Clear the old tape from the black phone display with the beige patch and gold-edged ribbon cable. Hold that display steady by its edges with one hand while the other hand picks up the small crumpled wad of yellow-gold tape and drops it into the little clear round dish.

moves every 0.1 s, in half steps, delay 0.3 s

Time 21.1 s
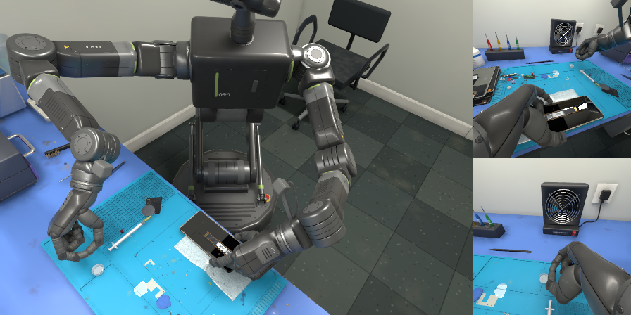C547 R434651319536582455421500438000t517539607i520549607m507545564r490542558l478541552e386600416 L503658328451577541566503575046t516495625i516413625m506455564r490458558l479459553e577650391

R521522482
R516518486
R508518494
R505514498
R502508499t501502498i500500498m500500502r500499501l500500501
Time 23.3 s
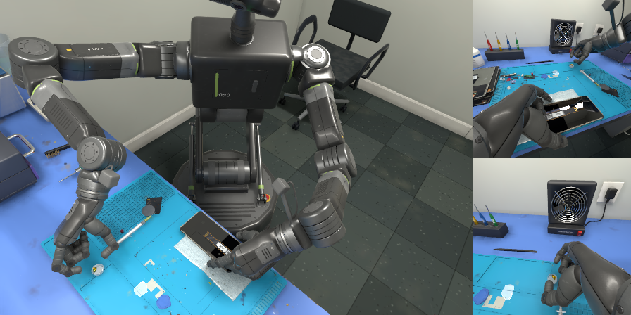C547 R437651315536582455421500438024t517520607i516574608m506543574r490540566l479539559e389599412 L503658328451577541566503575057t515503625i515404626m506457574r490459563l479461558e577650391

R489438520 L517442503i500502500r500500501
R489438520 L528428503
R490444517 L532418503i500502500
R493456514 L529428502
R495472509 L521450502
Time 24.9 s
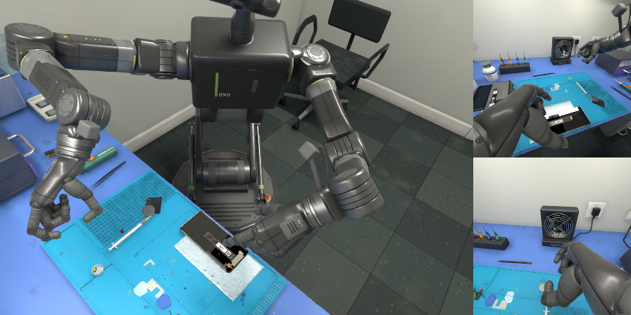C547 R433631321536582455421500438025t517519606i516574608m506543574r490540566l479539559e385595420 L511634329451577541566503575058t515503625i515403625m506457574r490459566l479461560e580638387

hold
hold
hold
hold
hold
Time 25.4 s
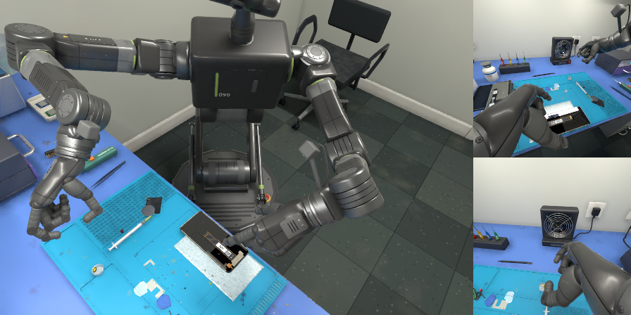C547 R433631321536582455421500438025t517519606i516574608m506543574r490540566l479539559e385595420 L511634329451577541566502575058t515503625i515403625m506457574r490459566l479461560e580638387

hold
hold
hold
hold
hold
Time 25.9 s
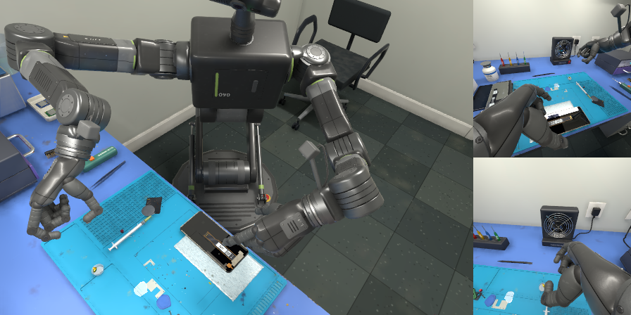C547 R433631321536582455421500438025t517519606i516574608m506543574r490540566l479539559e385595420 L511634329451577541566502575058t515503625i515403625m506457574r490459566l479461560e580638387

done
